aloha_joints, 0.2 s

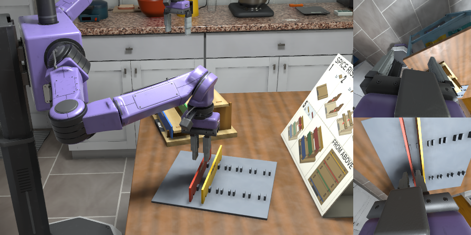R joints 127 109 61 108 -56 -124 -8, 357 -553 80, 1 0 -100, 79 -61 1, 21. L joints 126 29 60 72 87 110 -151, 584 193 241, 0 0 -100, 50 -87 0, 94. Torso joints 693. Base. Camera -86 -1545 689, 32 85 -41, 93 -36 -2
[2.193, 0.503, 1.051, 1.252, 1.513, 1.920, -2.631, 1.00, 2.219, 1.898, 1.070, 1.878, -0.975, -2.157, -0.144, 0.22, 0.693, 0.000, 0.000, 0.000]

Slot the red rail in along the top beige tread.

[2.193, 0.503, 1.051, 1.251, 1.513, 1.920, -2.631, 1.00, 2.221, 1.901, 1.053, 1.877, -0.994, -2.134, -0.158, 0.22, 0.693, 0.000, 0.000, 0.000]
